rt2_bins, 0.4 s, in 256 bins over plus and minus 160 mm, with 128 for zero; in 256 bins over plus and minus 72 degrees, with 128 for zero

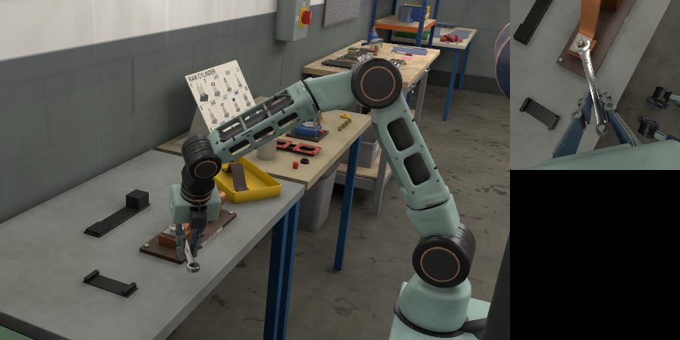R 565 49 70, 23 -30 -93, -78 -63 0, 16. Base. Camera 75 1034 704, 31 -88 -37, -93 -35 7

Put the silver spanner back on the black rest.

0 121 135 139 128 128 130 254 128 128 128
